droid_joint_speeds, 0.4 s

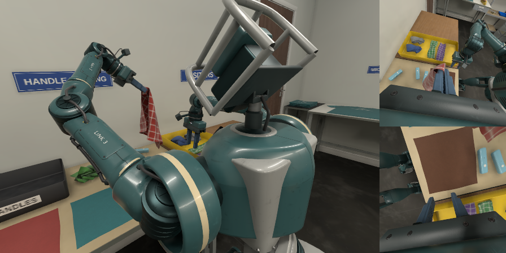R joints 100 42 -81 112 -79 93 -18, 413 -125 962, 7 12 -99, 100 0 7, 41. L joints 116 20 -78 47 -43 91 -47, 535 40 1223, -3 -76 -65, -100 3 1, 2. Torso joints 286. Base. Camera -179 347 1287, 75 -59 -30, -62 -78 -2

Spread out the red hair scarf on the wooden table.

[0.00, 0.00, 0.00, 0.00, 0.00, 0.00, 0.00, 0.63, 0.00, 0.00, 0.00, 0.00, 0.00, 0.00, 0.00, 1.00, 0.000, 0.000, -0.179, -0.006]
